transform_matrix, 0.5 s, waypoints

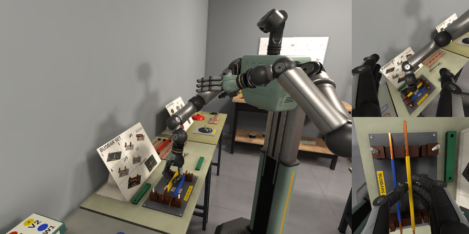R 602 -5 917, 22 11 -97, 77 -63 11, 2, tips 0 -11 144, 23 9 146, 0 9 147, -23 8 147. L 434 48 1381, 37 -85 -37, -88 -21 -42, 126, tips 0 76 145, 23 -74 147, 0 -74 147, -23 -74 147. Base. Camera 906 837 1548, -34 -89 -31, -93 36 1
right matrix: 0.603 0.766 0.224 0.602 0.766 -0.634 0.108 -0.005 0.225 0.106 -0.969 0.917; gripper: 0.002; thumb: 0.000 -0.011 0.144; index: 0.023 0.009 0.146; middle: 0.000 0.009 0.147; ring: -0.023 0.008 0.147
left matrix: -0.278 -0.885 0.374 0.434 -0.485 -0.206 -0.850 0.048 0.829 -0.418 -0.372 1.381; gripper: 0.126; thumb: 0.000 0.076 0.145; index: 0.023 -0.074 0.147; middle: 0.000 -0.074 0.147; ring: -0.023 -0.074 0.147
base: 0.000 0.000 0.000

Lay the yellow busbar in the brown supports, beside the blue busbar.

right matrix: 0.617 0.759 0.209 0.602 0.765 -0.641 0.067 -0.004 0.184 0.118 -0.976 0.911; gripper: 0.001; thumb: 0.000 0.008 0.135; index: 0.023 0.000 0.142; middle: 0.000 -0.003 0.142; ring: -0.023 -0.003 0.141
left matrix: -0.279 -0.885 0.374 0.434 -0.485 -0.206 -0.850 0.049 0.829 -0.418 -0.372 1.381
